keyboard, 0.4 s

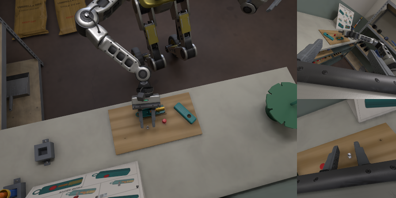R 11 807 181, 9 52 -85, -100 0 -10, 36. L 438 578 627, -66 13 -74, -72 -39 58, 110. Camera 869, 2 94 34, 100 -2 0

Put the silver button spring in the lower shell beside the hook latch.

R> f3
